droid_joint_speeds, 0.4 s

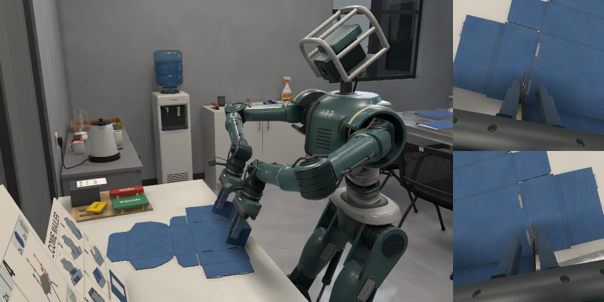R joints 87 38 -108 120 52 -73 92, 440 -119 63, 41 1 -91, -1 -100 -1, 24. L joints 82 36 -103 119 51 -77 92, 440 108 61, 41 0 -91, 2 -100 1, 24. Torso joints 405. Base. Camera 695 1235 635, -20 -94 -26, -98 21 -2

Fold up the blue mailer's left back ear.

[0.04, 0.01, 0.04, 0.02, 0.08, -0.03, -0.03, 0.78, 0.04, -0.02, 0.04, 0.00, 0.08, -0.03, -0.03, 0.59, 0.001, 0.000, 0.000, 0.000]
